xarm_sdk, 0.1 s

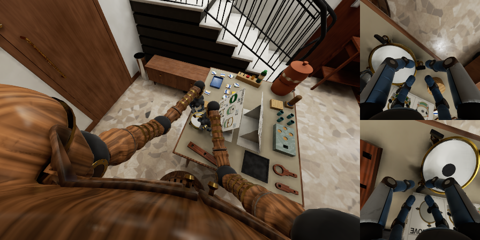R 617 -52 97, 0 0 -100, 80 -60 0, 46, tips 0 -33 179, 33 0 179, 0 33 179, -32 0 179. L 765 73 108, 1 0 -100, 21 98 0, 46, tips 0 33 179, 33 0 179, 0 -33 179, -32 0 179. Base. Camera 102 20 1018, 48 15 -86, 29 -96 0
right.set_servo_cartesian([616.7, -52.3, 96.6, 180.0, 0.0, 53.3])
right.set_gripper_position(198)
right.move_thumb(0.0, -32.6, 178.5)
right.move_index(33.1, 0.0, 179.2)
right.move_middle(-0.2, 32.5, 178.9)
right.move_ring(-32.5, 0.0, 179.0)
left.set_servo_cartesian([764.7, 72.5, 108.4, -179.8, 0.4, 167.6])
left.set_gripper_position(200)
left.move_thumb(0.0, 32.8, 179.1)
left.move_index(33.0, 0.1, 178.8)
left.move_middle(-0.1, -32.8, 178.7)
left.move_ring(-32.4, 0.2, 178.6)
base.move(0.0, 0.0, 0.0)

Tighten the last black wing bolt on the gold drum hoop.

right.set_servo_cartesian([617.3, -51.1, 94.9, 180.0, 0.0, 76.9])
right.set_gripper_position(201)
right.move_thumb(0.0, -33.3, 178.3)
right.move_index(32.8, 0.0, 179.0)
right.move_middle(0.4, 32.9, 179.1)
right.move_ring(-32.2, 0.1, 179.4)
left.set_servo_cartesian([766.1, 72.4, 106.6, -179.8, 0.2, 191.2])
left.move_thumb(0.0, 32.9, 179.1)
left.move_index(32.9, 0.1, 178.8)
left.move_middle(0.0, -32.9, 178.7)
left.move_ring(-32.2, -0.3, 178.5)
